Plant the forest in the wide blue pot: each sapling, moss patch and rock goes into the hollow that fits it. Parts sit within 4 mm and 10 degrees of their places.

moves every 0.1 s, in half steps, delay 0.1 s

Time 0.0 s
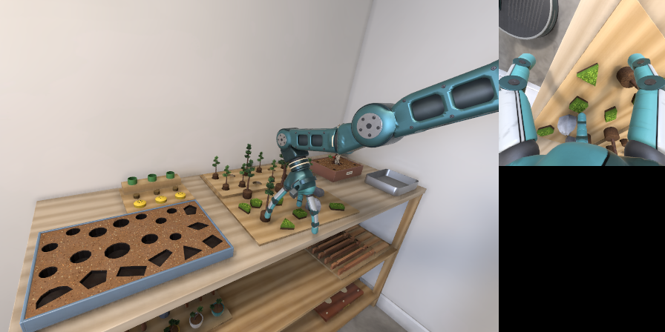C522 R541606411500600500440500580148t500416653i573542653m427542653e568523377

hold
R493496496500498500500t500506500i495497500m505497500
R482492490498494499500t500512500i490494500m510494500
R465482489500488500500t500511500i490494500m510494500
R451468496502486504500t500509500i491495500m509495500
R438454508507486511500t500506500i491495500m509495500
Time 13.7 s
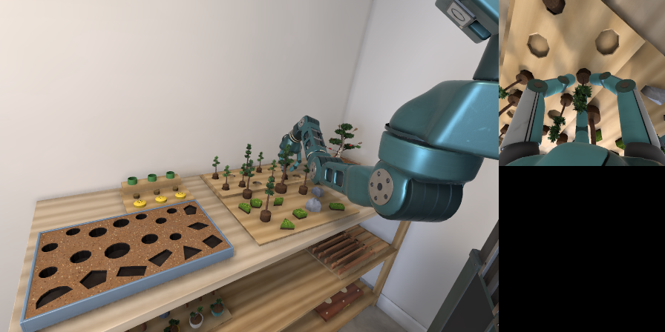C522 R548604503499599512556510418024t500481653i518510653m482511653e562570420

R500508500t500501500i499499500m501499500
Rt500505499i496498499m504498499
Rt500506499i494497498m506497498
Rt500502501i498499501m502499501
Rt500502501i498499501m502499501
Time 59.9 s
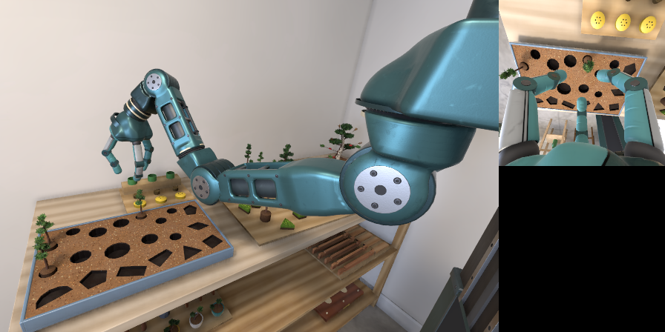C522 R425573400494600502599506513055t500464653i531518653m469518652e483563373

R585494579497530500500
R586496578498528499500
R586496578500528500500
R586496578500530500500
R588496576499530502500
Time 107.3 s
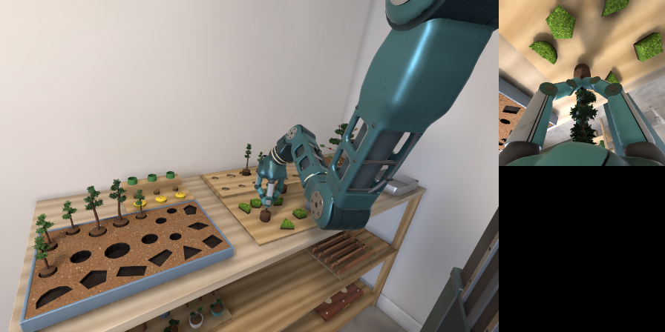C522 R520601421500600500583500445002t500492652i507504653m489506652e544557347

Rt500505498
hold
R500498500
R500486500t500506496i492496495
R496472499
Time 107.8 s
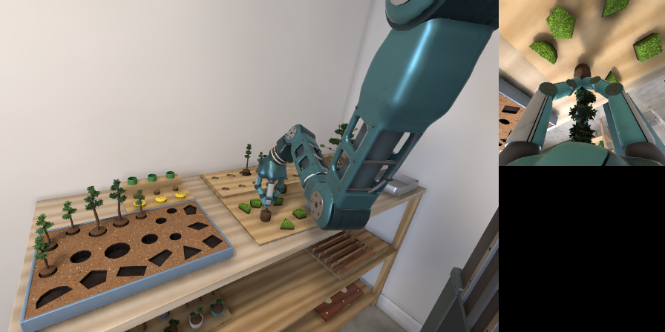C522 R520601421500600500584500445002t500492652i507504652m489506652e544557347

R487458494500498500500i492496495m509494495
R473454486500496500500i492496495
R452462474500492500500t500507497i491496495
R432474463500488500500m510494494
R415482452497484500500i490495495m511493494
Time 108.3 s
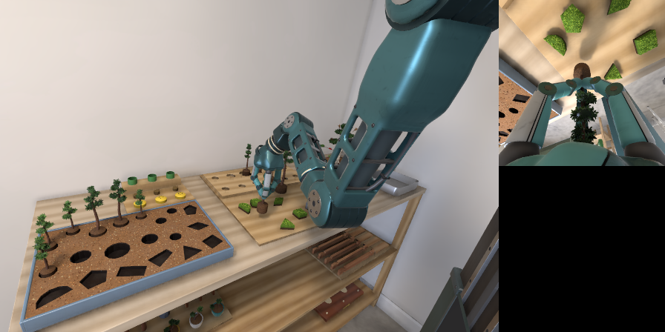C522 R515592418500600500585500447002t500492652i507504652m489506652e542557348

R406484447497484500500t500508496i490495494m511493493
R402486444499484502500i490495494m511493493
R402486444500484500500i490495494m511493493
R402490444500482500500
R400490445499482502500
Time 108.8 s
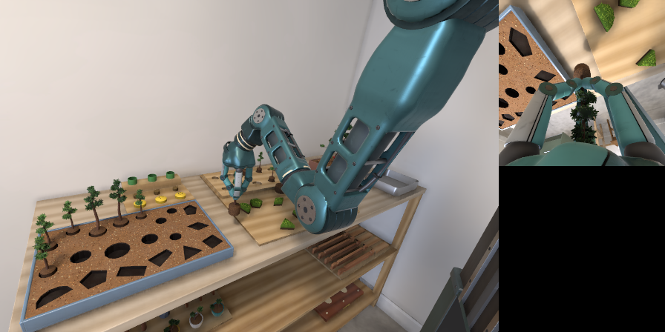C522 R491588405500600499592499460002t500492652i507504652m489506652e535557345

R402494444499484502500
R402496444499484502500
R402498444499484502500
R401498441499484502500
R403496442502484501500
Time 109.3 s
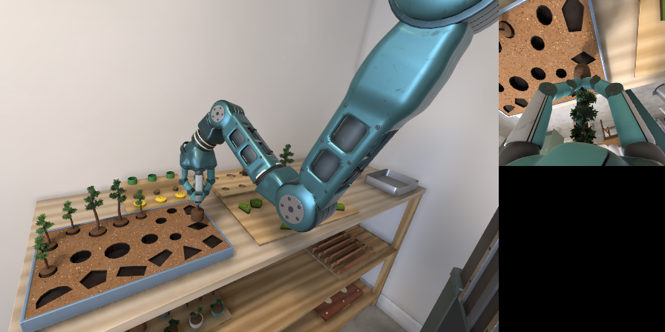C522 R466587391500600499597499474002t500492652i507504652m489506652e526555345

R403496442502482501500
R403498442499482502500
R403498442499484502500
R403498442499484502500i490495494m511493494
R401500441502484501500i490496494m511493494
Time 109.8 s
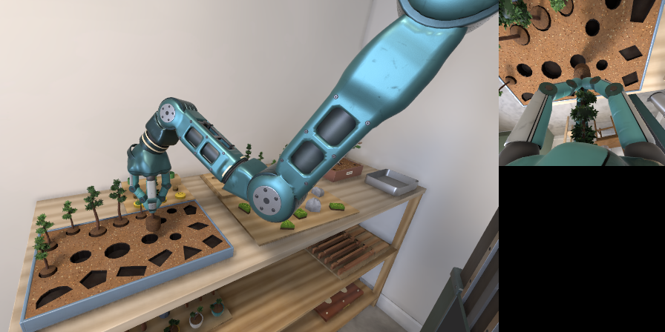C522 R441586376501600499599499489002t500492652i507504652m489506652e512551344

R403506442500484503500i490496494m511493494
R407510443500484503500i490496494m511492493
R418514449500486503500i490496494m511492493
R430516456502488501500i490496494m511492493
R448516469502492501500i490496494m511492493
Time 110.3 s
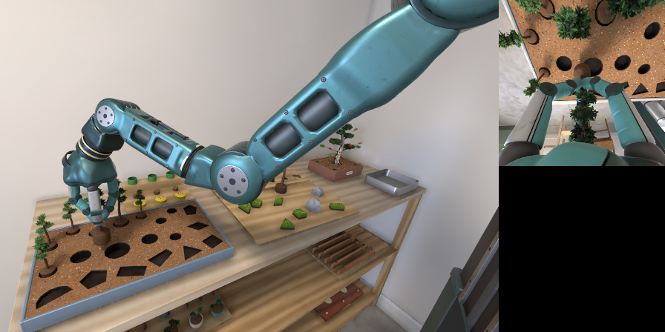C522 R416588362500600500600500503002t500492652i507504652m489506652e495541342

R465512480500494503500i490496494m511492493
R485508490i490496494m511492493
Ri490496494m511492493
Ri490496494m511492493
Ri490496494m511492493
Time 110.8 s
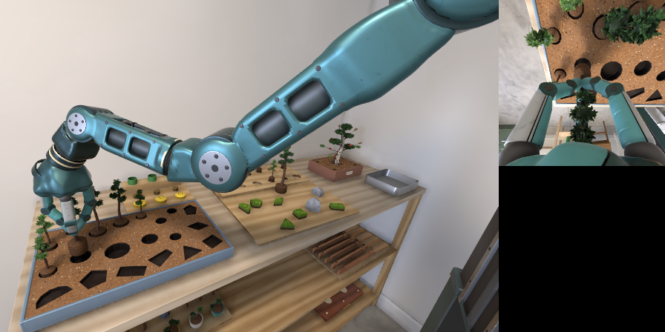C522 R408591357500600500600500507002t500492652i507504652m489506652e490537340

R499502502i490496494m511492493
R497510503t499507497i490496495m511492494
R499520504t499507497i490496495m511492494
R500530503t499507496i490496494m511492493
R500534503t499507496i489496494m512492493
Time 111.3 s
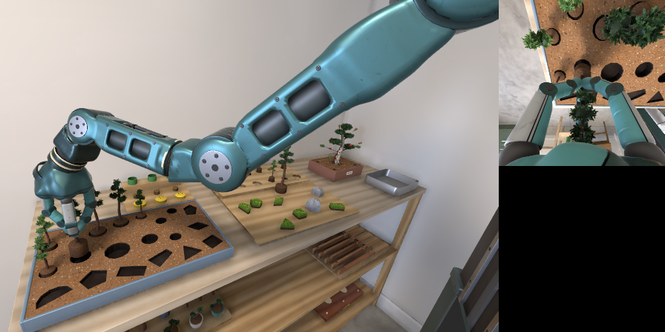C522 R408593358499600500600501507002t500492652i507504652m489506652e489537341

R499532502t499507496i490496494m511492493
R500526500t499507496i490496494m511492493
R500514500t499507497i490496495m511492493
Rt499507497i490496495m511492493
Rt499507497i490496495m511492493
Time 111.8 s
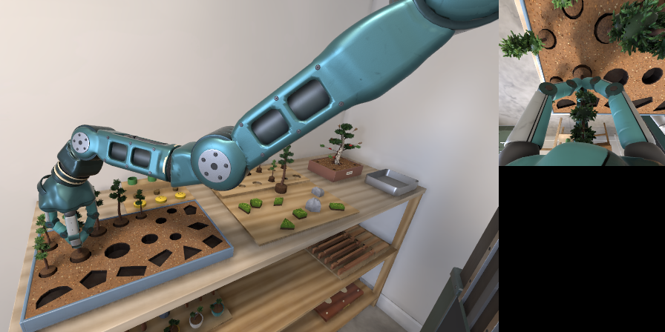C522 R408600358499600500600501507002t500492652i507504652m490506652e489536341

Rt499507496i490496494m511492493
Rt499506497i492497496m509494495
R500502500t500502499i497499499m503498499
Rt500499500i501500500m499500500
Rt500498500i501501500m499501500
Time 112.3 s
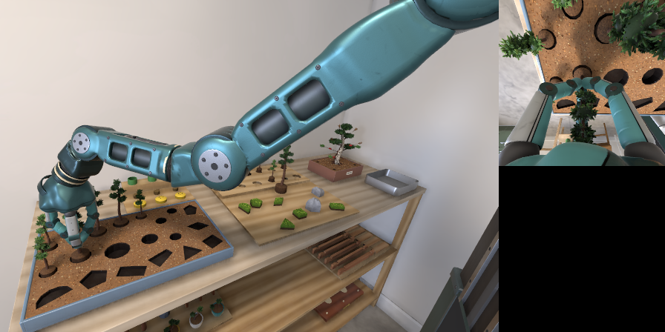C522 R408600358499600500600501507003t500492652i507504652m489506652e489536341

R500500500t500498500i502501500m499501500
Rt500498500i502501500m498501500
Rt500494500i506503500m496503500
Rt500488500i510506500m491505500
Rt500484500i514508500m487508500
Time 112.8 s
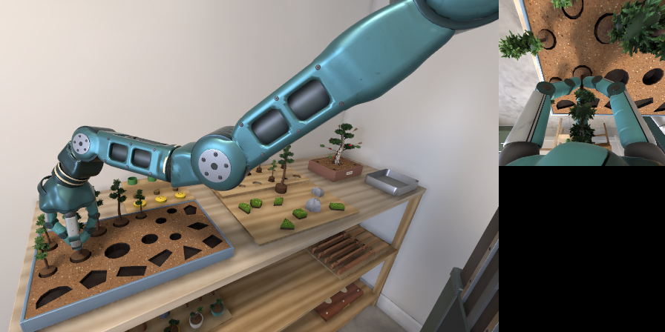C522 R408600358499600500600501507010t500488653i510506653m486508653e489536341

R500498500t500482500i516509500m484509500
R500496500t500485500i514508500m486508500
R500492500m492504500
R500490500m498501500
R500484500
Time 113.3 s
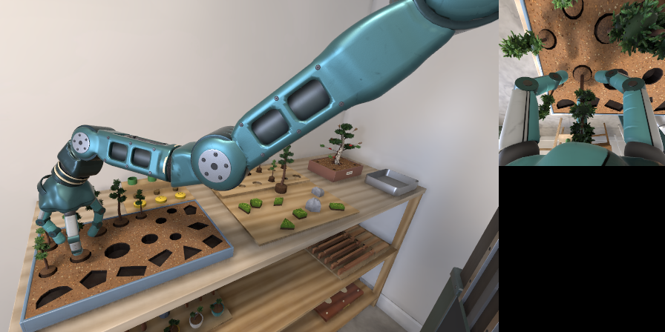C522 R408600358499600500600501507053t500465653i529517653m468518653e489536341

R500480500
R500468500
R502454501
R500432500
R500414500
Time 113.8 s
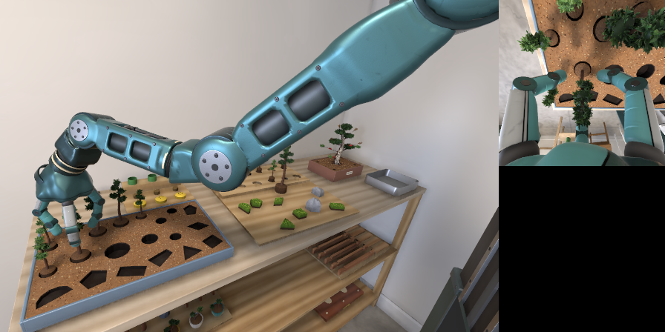C522 R408593358499600500600501507055t500464653i531518653m469518653e489537341

R500404500t500499500i501500500m499500500
R502408501
R509426508500502497500
R525450517500504497500
R546474529498506499500
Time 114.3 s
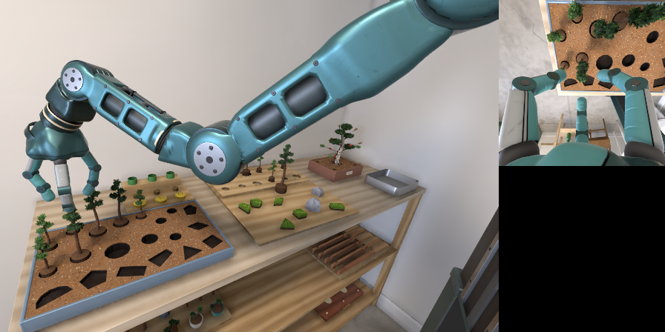C522 R409571358499600500600501507057t500463653i532518653m468518653e487534342

R567494541498510499500
R583508549498512499500
R596516557498514499500
R602518559498514499500
R602518559500514497500
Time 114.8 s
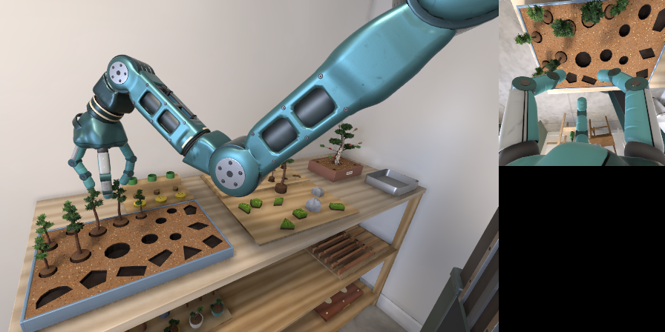C522 R426569369499600499600501498057t500463653i532518653m468518653e498542345

R602518559500514497500
R602520559500516497500
R602522559500516497500
R602522559500514497500
R601522556498514499500
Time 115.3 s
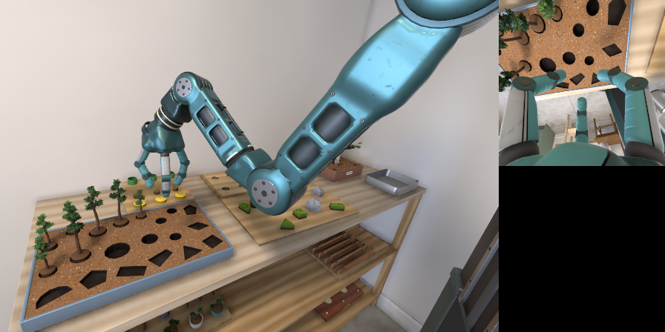C522 R452574384500600499599500484057t500463653i532518653m468518653e515551348

R603522557500514500500
R603522557501516498500
R601522556500516497500
R601522556500516497500
R601522556501514498500
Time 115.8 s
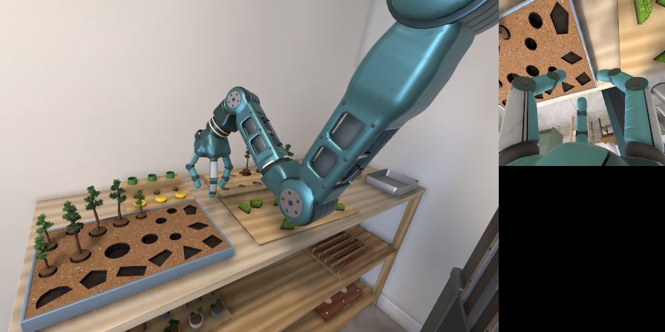C522 R479580398500600498596499472057t500463653i532518653m468518653e529555348

R601522556501514498500
R603522554501514498500
R604522556501516498500
R603522557501516498500
R601522556501516498500
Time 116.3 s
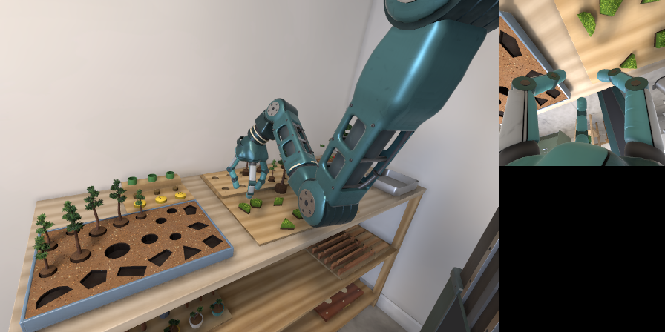C522 R505585412500600498591499459057t500463653i532518653m468518653e539557349

R603522554501514498500
R603522554500514500500
R604522556501516498500
R604522556501516498500
R603522554501516498500
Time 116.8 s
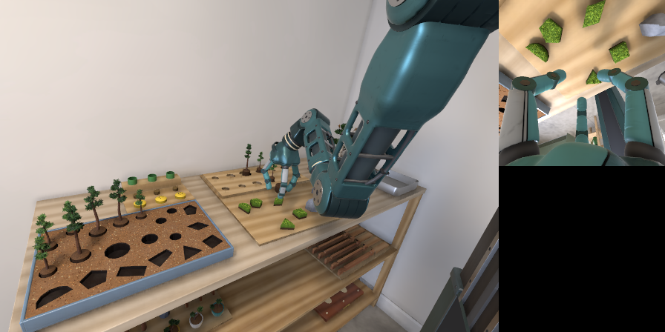C522 R532591426500600498585499447057t500463653i532518653m468518653e547555355

R601522553501516498500
R601524553503516500500
R595524548503514500500
R586524543503512500500
R565520534501510498500
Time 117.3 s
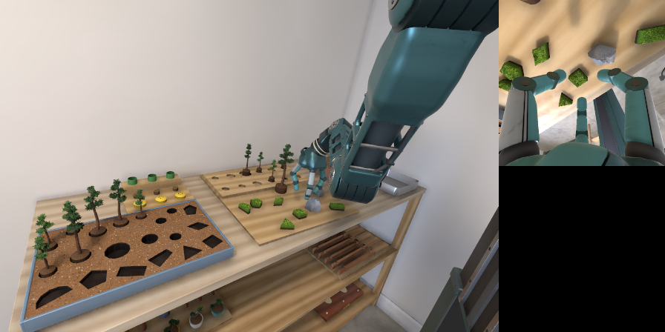C522 R558597439500600499577500436057t500463653i532518653m468518653e556550365

R547516525501506498500
R527508514501504498500
hold
hold
R498500499
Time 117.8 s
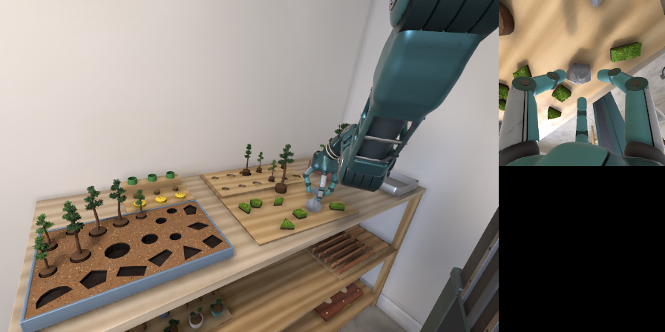C522 R569601444500600499573500432057t500463653i532518653m468518653e561546370

hold
R499508502
R496520502502498501500
R496536502502496501500
R497552500t500501500i499500500m501499500
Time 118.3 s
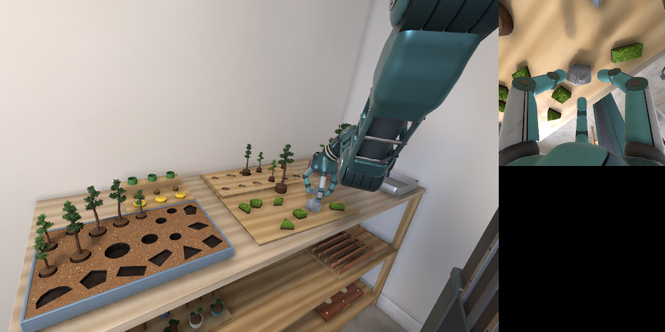C522 R569603445500600500574500432057t500463653i532518653m468518653e561546370

R500552500t500505500i495497500m505497500
R500544500
R500526500t500503499i497498499m504498499
R500512500t500507498i492495497m508495497
Rt500501500i499500500m501500500
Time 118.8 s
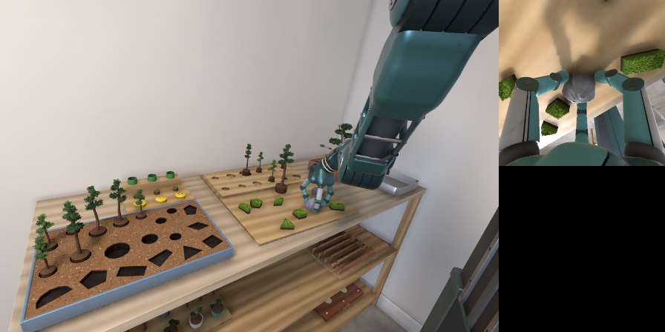C522 R568614445500600500574500433047t500467652i528516652m472516653e562545371

Rt500499501i501501501
Rt500502501
Rt500504500
Rt500505500
Rt500501500i499499500m501499500
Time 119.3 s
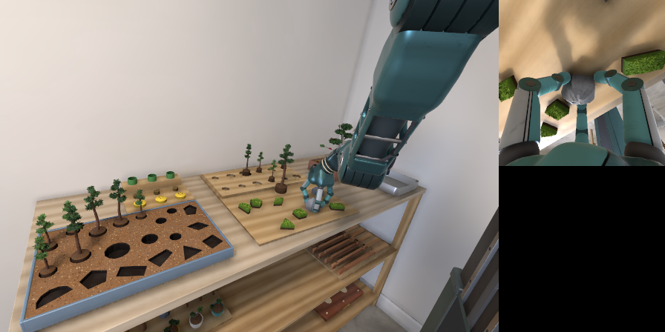C522 R568614445500600500574500433044t500471652i527516653m474515652e562545371

Rt500504499i493496498m506496498
Rt500508497i487493496m513493496
Rt500511496i485492494m515491494
Ri489494495
Ri492495497m515491494
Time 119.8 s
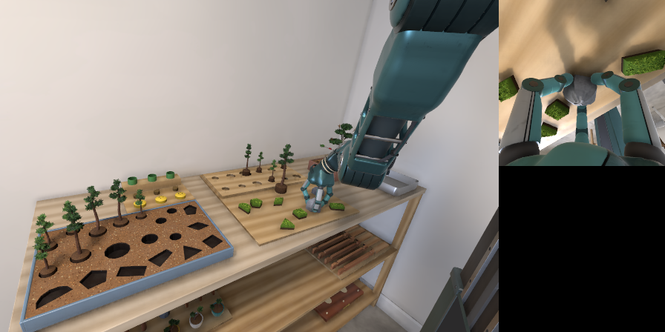C522 R568614445500600500574500433035t500476652i521512651m475514652e562545371

Rm514492494
Ri493496497m514491494
Rm514491494
hold
R500490500
R498476499
R491462498501490496500t500507497i493497497m514490494
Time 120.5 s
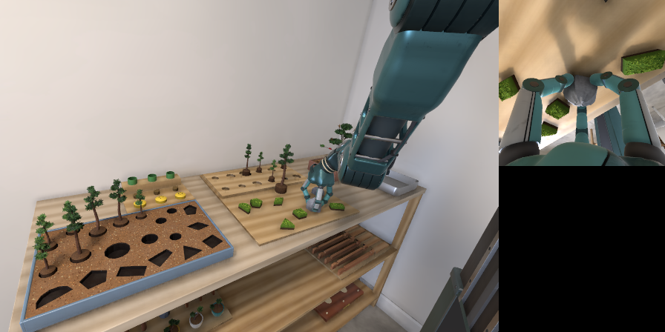C522 R568613445500600500574500433034t500476651i521512651m475514652e562545371

R483456496503478493500i493497497m514490494
R472458493507464488500i493497497m514490494
R466468491510454485500i492497497m514490494
R460480489511446483500i492497497m514490493
R458488489509444482500i492498497m514490493
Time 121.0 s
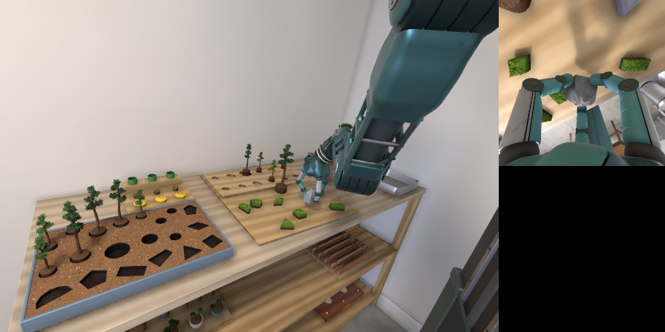C522 R563604444508599507590496456034t500476651i520512651m475514652e558548368

R455492489509442482500i492498497m514489493
R455494489511442483500i492498497m514489493
R456494490511442483500t499507497i493498497m514489493
R458496489511442483500t499507497i493498497m514489493
R456498490511442483500t499507497i493498497m514489493
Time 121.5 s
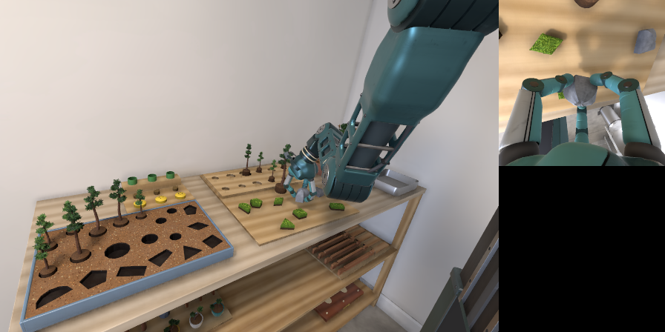C522 R552602442516596523598482504034t500476651i521512651m475514652e552551364

R456502488508442483500t499507497i493499498m514489493
R456500490508442483500t499507497i493499498m514489493
R456500490511440483500t499507497i493499498m514489493
R456502490511442483500t499507497i493499498m513489493
R458504489509442482500t499507497i493499498m513489493
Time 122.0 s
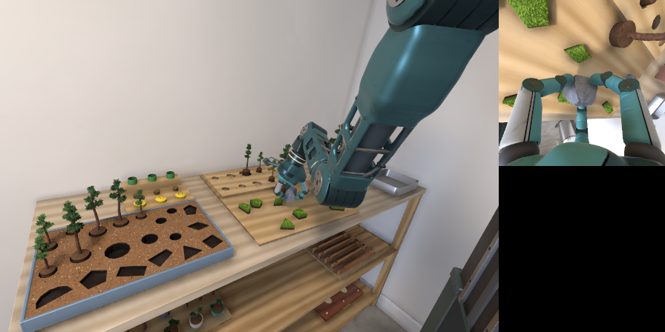C522 R540602440514590540580466550034t500476651i521512651m475514652e547553360

R458502489509442482500t499507497i493499498m513489493
R456504488511442483500t499507497i493499498m513488493
R456502488511442483500t499507497i494500498m513488493
R458502489509442482500t499507497i494500498m513488493
R458500489509440482500t499507497i494500498m513488493
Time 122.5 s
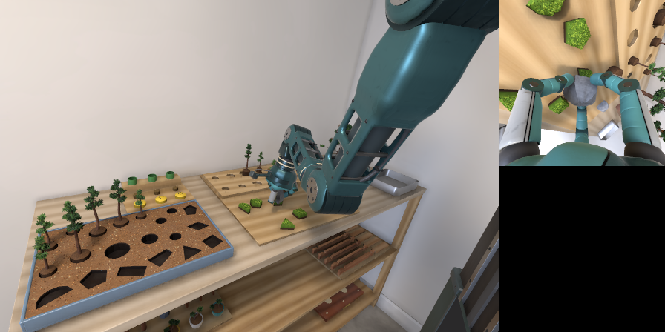C522 R529603437503585553539450577034t500476651i521512651m475514652e543554356

R458498489509440482500t499507497i494500498m513488493
R458498489509442482500t499507497i494500498m513488493
R458498489508442483500t499507497i494500498m513488493
R458498489507442482500t499507497i494500498m513488493
R456496488507440482500t499507497i494500498m513488493
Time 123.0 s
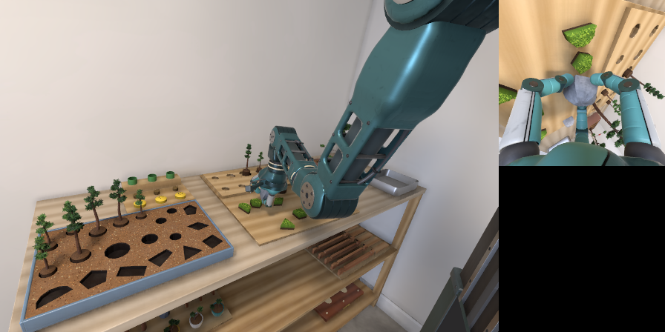C522 R518603435487581557488442580034t500476651i521512651m475514652e540555353

R456496488507440482500t499507497i494501498m513488493
R457494486505440481500t499507497i494501498m513488493
R457494486504442480500t499507497i494501498m513487493
R454494486502442481500t499507497i494501499m513487493
R454496486501442480500t499507497i494501499m513487493
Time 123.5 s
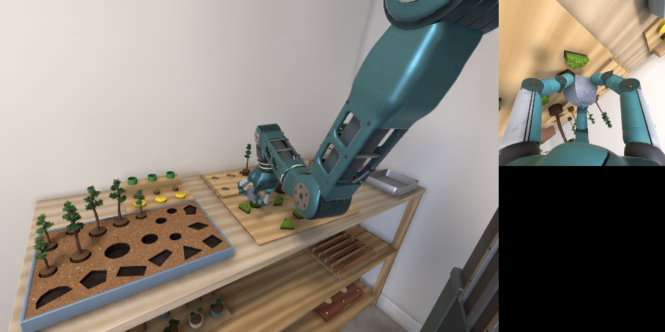C522 R506602431472582550441445559034t500476651i521512651m475514652e536555352

R454494486501442480500t499507497i494501499m513487493
R453494485501442480500t499507497i493501498m513487493
R454494484499442479500i493501498m513487493
R453494485500442477500i493501498m513487493
R453494485502440478500t499507498i494501499m513487493
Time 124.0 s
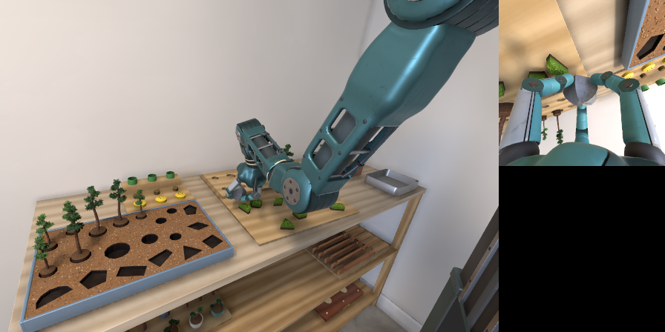C522 R494601427466588533411459520034t500476651i521512651m475514652e530553354

R451496484501440480500t499507498i494502499m513487493
R453498485499442479500t499507498i494502499m513487493
R453498485499442479500t499507497i493502498m513487493
R453498485501442480500t499507497i493502498m513487493
R451500484501442480500t499507497i493502498m513487493
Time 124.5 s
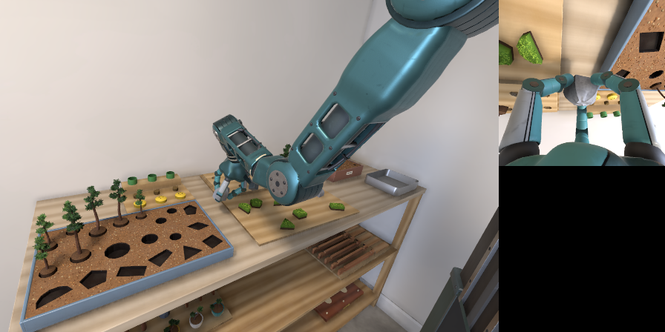C522 R482600423471594516407476471034t500476651i521512651m476514652e523551357

R451500484501442480500t499507497i493502498m513487493
R453502482501442480500t499507497i493502498m513487493
R453502482501442480500t499507497i493502498m513487493
R453506482501442480500t499507497i493502499m513487493
R451506484501442480500t499507497i493502499m513487493
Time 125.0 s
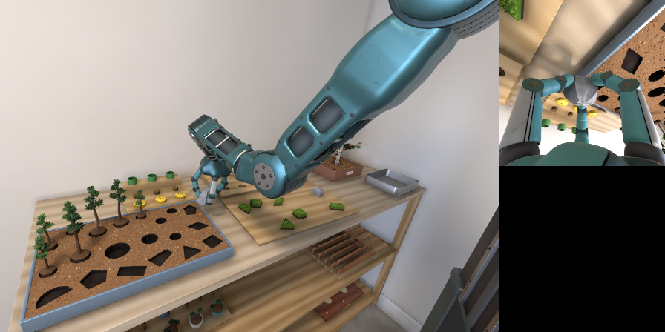C522 R470601419484599504432491428034t500476651i521512651m476514652e515547357

R457510483502448481500t499507497i493502499m513487493
R462508487503454484500t499507497i493502498m513487493
R470508489500464487500t499507497i493502498m513487493
R478506492499472492500t499507497i493503498m513487493
R489504494499484494500t499507497i493503498m513487493
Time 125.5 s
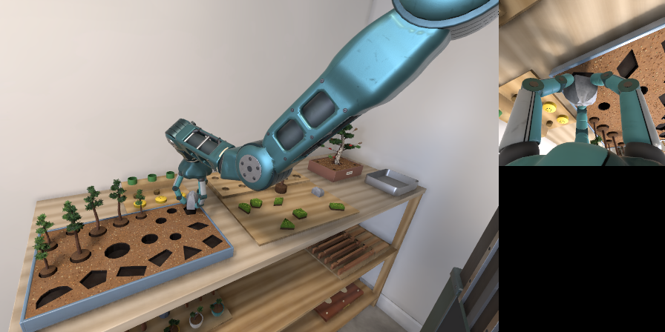C522 R461604415498600500465500406034t500476651i521512651m475514652e507544357

R495502496i493503498m513487493
R498498499i493503498m513487493
Ri493503498m513487493
Rt499507498i493503499m513487493
R502502501500496500500t499507498i493503499m513487493
R500506503500492500500t499507498i493503499m513487493
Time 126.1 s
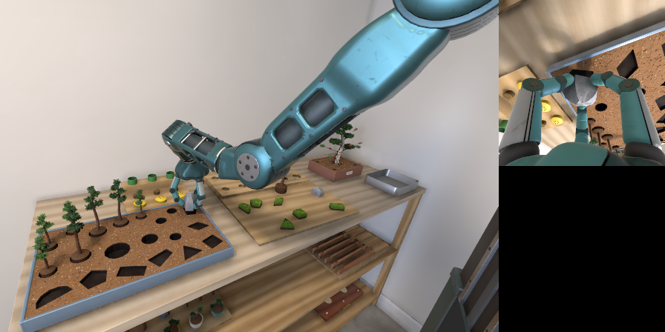C522 R460604415500600500470500405034t500476651i521512651m476514652e506543357

R501510506500488500500t499507497i493503498m513487493
R501510506500488500500t499507497i493503498m513487493
R501512506500488500500t499507497i493503498m513487493
R500514503502490501500t499507497i493503499m513487493
R499512502t499507497i493503499m513487493
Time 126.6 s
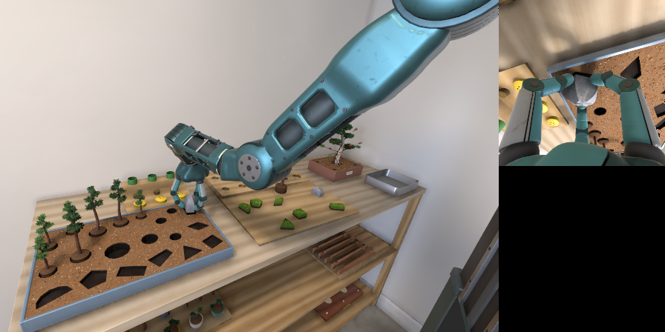C522 R460607416500600500479500402034t500476651i521512651m475514652e507543357

R500506500t499507497i493503499m513487493
Rt499507497i493503498m513487493
Rt499507497i493503498m513487493
Ri494500499m513489494
R500500500t500503499i497501500m506494498
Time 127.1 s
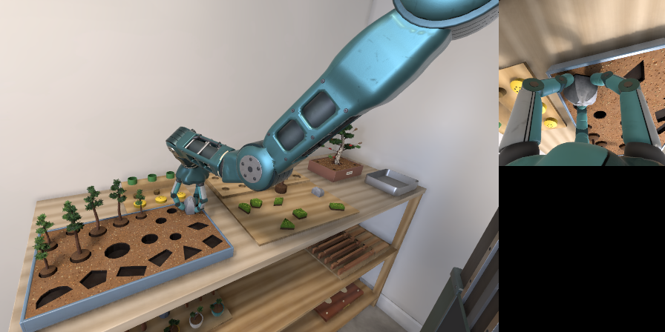C522 R460608416500600501481501402034t500476651i521512651m476514652e507544357

R500502500t500499500i500500501m500500501
Ri501501500m499500500
Rt500498500i501501499m499501499
Rt500498500i502501499m499501499
Rt500497500i503502500m497502500
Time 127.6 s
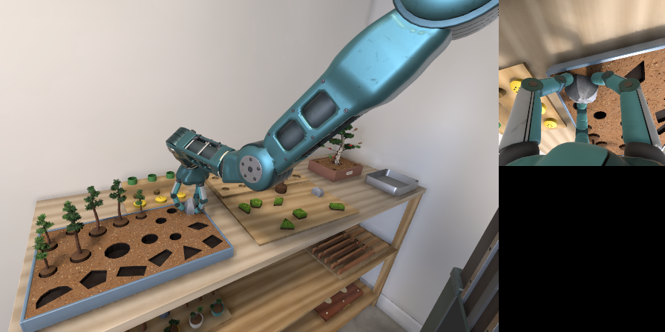C522 R460609416500600501481501402038t500475651i523513652m474515652e507544357

Rt500493500i506504500m495503500
Rt500493501i506503501
R500498500t500494501m498501501
R500486500
R500470500m501500500
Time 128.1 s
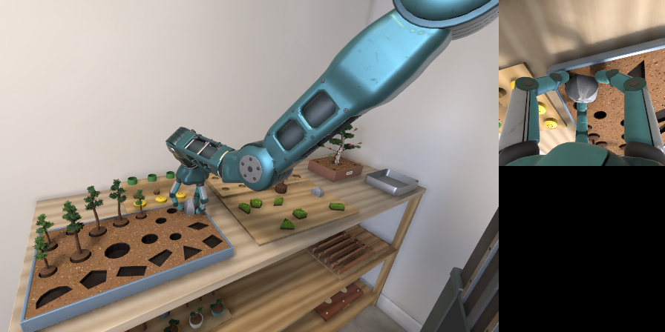C522 R460608416500600501481501402051t500467652i529517652m469518652e507544357

R500450500
R501434498
R504428501t500504499i496497499m505497499
R509436505498500499500t500501500i499500500m501499500
R523456513t500503499i496498499m503498499
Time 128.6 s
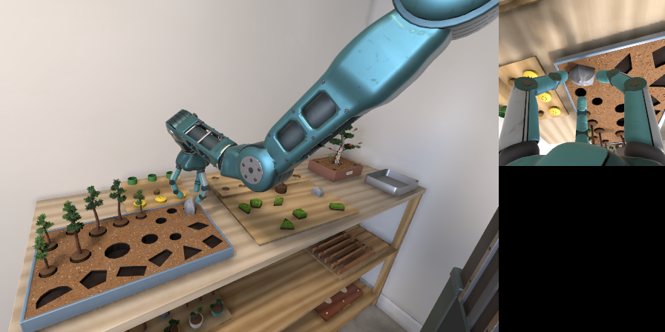C522 R460595416499600501481501402051t500466652i529517652m471517652e507544357

R541478520t500499501i501501501m499501501
R560498528500502500500
R576508536500504500500
R587516542
R594520545498504499500
